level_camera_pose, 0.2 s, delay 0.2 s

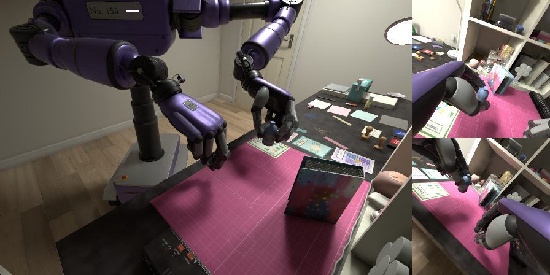R 18 411 504, 14 99 -5, 84 -14 -53, 7, tips 25 64 217, 41 93 219, 11 103 220, -18 75 98, -39 73 89. L 234 345 575, -23 61 -76, -95 1 30, 34, tips 26 -51 218, 42 -108 219, 11 -114 219, -18 -75 98, -38 -74 89. Camera 487, 1 54 84, 100 -2 0
R505603376514599495584486447007t500500500i500500500m500500500r500500500l500500500 L558586394477561424405501530034t500500500i500500500m500500500r500500500l500500500

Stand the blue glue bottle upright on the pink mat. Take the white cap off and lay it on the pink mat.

R507607378515599494582484445000t500510497i499497499m500490495r500501500l501499500 L558586394477561424405501530019t502478495i498509497m500514495l501500500
